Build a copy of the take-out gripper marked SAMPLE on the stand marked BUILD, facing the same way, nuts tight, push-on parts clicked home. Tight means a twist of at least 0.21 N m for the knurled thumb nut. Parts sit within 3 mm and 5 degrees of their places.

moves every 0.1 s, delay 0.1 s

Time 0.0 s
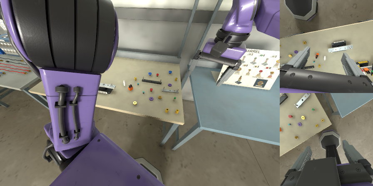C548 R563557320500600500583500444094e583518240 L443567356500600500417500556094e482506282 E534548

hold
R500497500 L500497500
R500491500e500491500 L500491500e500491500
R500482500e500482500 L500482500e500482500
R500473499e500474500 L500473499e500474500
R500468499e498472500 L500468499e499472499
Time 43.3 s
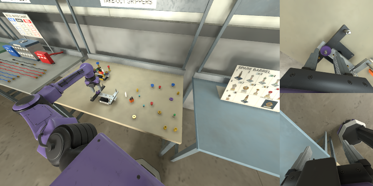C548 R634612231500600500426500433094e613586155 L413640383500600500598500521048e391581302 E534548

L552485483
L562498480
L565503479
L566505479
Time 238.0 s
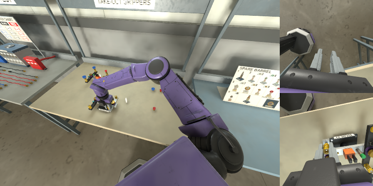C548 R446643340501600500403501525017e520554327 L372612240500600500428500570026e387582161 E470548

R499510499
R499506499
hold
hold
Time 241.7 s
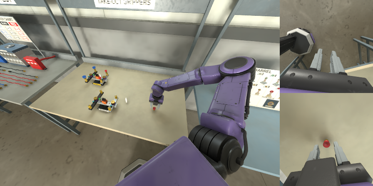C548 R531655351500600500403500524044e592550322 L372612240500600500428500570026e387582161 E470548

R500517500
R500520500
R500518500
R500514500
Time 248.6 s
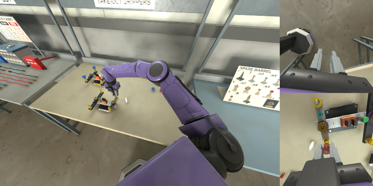C548 R453639368500600500403500525022e523558329 L372612240500600500428500570026e387582161 E470548

R500496500500500500513
hold
hold
hold
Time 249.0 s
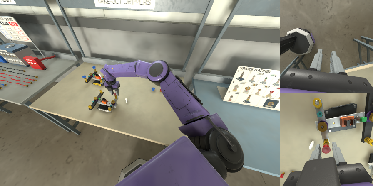C548 R453638368500600500403500525035e523557329 L372612240500600500428500570026e387582162 E470548

R500500500
R500494500
R500486499
R502471500
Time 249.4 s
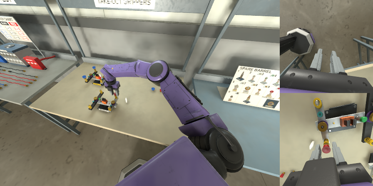C548 R453637368500600500403500524035e523556329 L372612240500600500428500570026e387582161 E470548

R507461502500500500509e507476497
R523465508
R540479513
R553497517
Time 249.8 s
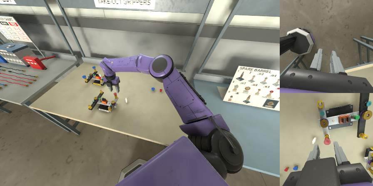C548 R458626370500600500403500524044e530548329 L372612240500600500428500570026e388582162 E470548

R558507519
R560514520
R560515520
R559515519
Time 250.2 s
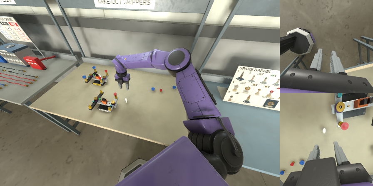C548 R477628376500600500403500524044e545547332 L372612240500600500428500570026e387582161 E470548

R559515519
R560515519
R560515520
R560515520
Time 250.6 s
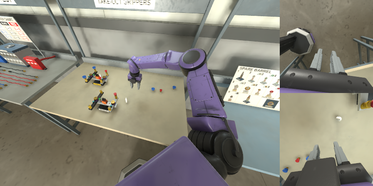C548 R498633383500600500403500524044e560549333 L372612240500600500428500570026e387582161 E470548

R559515519
R559515519
R559515519
R560516520e523508496
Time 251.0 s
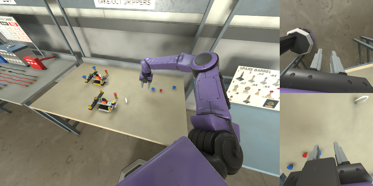C548 R519638390500600500403500524044e571552332 L372612240500600500428500570026e387582161 E470548

R560516520e521510496
R559515520
R557516519
R549521516
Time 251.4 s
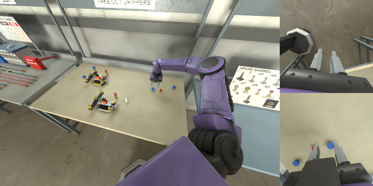C548 R539643397500600500403500524044e578556331 L372612240500600500428500570026e387582161 E470548

R538526512
R523527507
R511522504
R504513502
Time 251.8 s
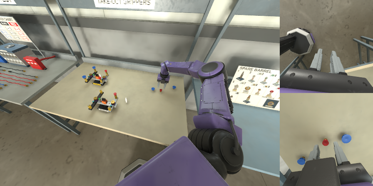C548 R551652401500600500403500524044e579561331 L372612240500600500428500570026e387582161 E470548

R500506500
R500501500
hold
hold
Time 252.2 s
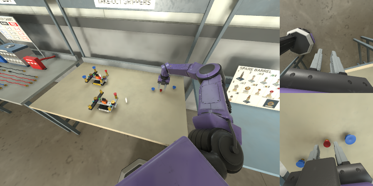C548 R552654402500600500403500524044e579562332 L372612240500600500428500570026e387582161 E470548

R499505500
R498510500
R498517500
R499520500
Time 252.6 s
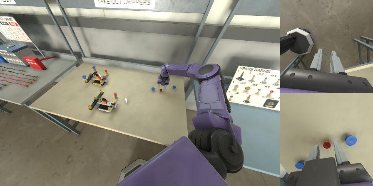C548 R552657402500600500403500525044e578564332 L372612240500600500428500570026e387582161 E470548

R499519500
R500514500
hold
R500503500
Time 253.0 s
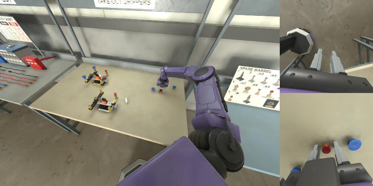C548 R552663402500600500403500525044e577567333 L372612240500600500428500570026e387582161 E470548

hold
R500500500500500500460
R500500500500500500460
R500500500500500500460
